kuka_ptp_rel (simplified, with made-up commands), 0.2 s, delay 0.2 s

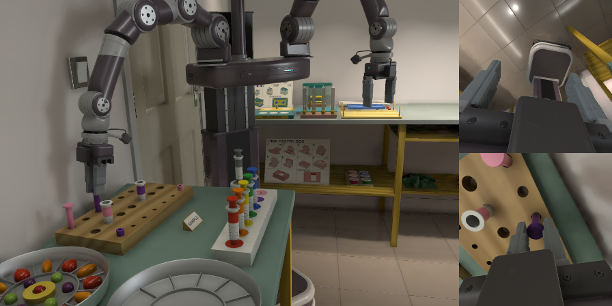R joints 70 63 25 61 -1 22 0, 234 -661 97, 4 -14 -99, -93 -37 1, 24. L joints 2 27 26 99 0 27 -3, 436 203 251, 0 0 -100, 0 -100 0, 94. Torso joints 870. Base. Camera 1252 -848 450, -83 49 -27, 52 85 -5

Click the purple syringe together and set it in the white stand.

R: PTP_REL {A1 0.04, A2 -2.98, A3 0.39, A4 2.10, A5 0.04, A6 0.47, A7 -0.08}
R: GRIP(16.3)
L: PTP_REL {A1 0.06, A2 0.00, A3 0.02, A4 0.02, A5 0.04, A6 -0.04, A7 -0.10}
